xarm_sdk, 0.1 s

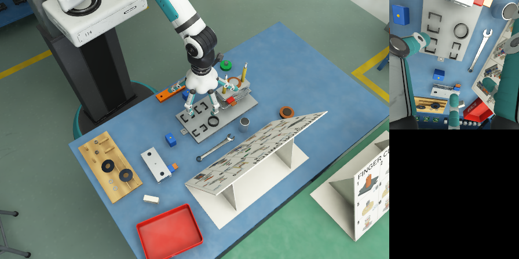R 615 88 176, 7 -1 -100, 73 -69 5, 109, tips 0 -67 147, 111 -36 130, 35 49 147, -35 49 147, -109 -36 133. Base. Camera 1035 -326 1025, -36 33 -87, 67 74 0
arm.set_servo_cartesian([614.7, 88.0, 176.3, 177.0, -2.4, 46.7])
arm.set_gripper_position(584)
arm.move_thumb(0.0, -66.6, 146.9)
arm.move_index(111.5, -36.4, 130.5)
arm.move_middle(35.1, 48.9, 146.8)
arm.move_ring(-35.5, 48.7, 146.8)
arm.move_little(-109.0, -35.7, 132.7)
base.move(0.0, 0.0, 0.0)

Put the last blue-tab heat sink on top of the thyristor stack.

arm.set_servo_cartesian([617.5, 35.6, 150.3, 178.1, -2.6, 34.6])
arm.set_gripper_position(485)
arm.move_thumb(0.0, -58.6, 146.9)
arm.move_index(113.2, -37.0, 129.4)
arm.move_middle(28.1, 38.9, 146.8)
arm.move_ring(-28.5, 39.7, 146.8)
arm.move_little(-112.5, -36.9, 129.0)
base.move(0.2, 0.2, 0.0)
